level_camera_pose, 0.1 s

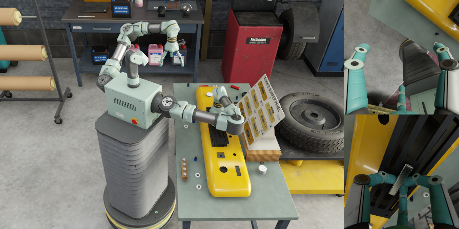R 300 1284 1420, 1 100 0, -100 1 -1, 11, tips 0 -21 132, 10 7 130, -3 7 132. L 14 1029 1746, 0 100 0, 87 0 -49, 142, tips 0 82 147, 71 -41 147, -71 -41 147. Base. Camera 1382, 1 65 76, 100 -2 0
R575821605501600500400501499011t500500500i500500500m500500500 L503757686500600500587500451142t500500500i500500500m500500500 B500500500

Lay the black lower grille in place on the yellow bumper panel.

R575827605507600499400507503014t500526480i476485473m524478465
